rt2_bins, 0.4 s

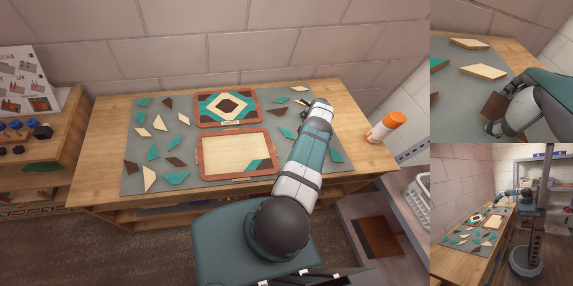R 640 -522 28, 23 13 -96, 44 -90 -1, 34, tips 15 14 124, 15 83 125, 6 43 74. Base. Head -13 57. Camera 8 157 906, 53 -12 -84, -22 -98 0

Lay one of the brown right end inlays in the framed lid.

0 125 135 157 128 128 130 209 129 135 127 129 123 127 128 128 126 128 128 128 128 128
